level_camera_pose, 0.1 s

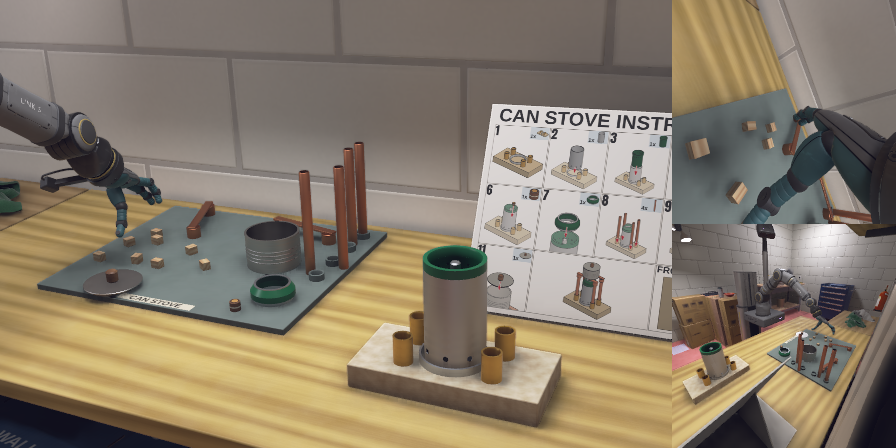R -357 509 1363, 27 96 -2, 20 -3 98, 81, tips 13 -31 89, 18 110 90, 4 110 91. Base. Camera 573, -2 36 93, 100 5 0
R411627591527596498520497598081t500500500i500500500m500500500 B500500500

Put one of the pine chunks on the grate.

R411624593522598496530497595081t500509508i500490508m500489508
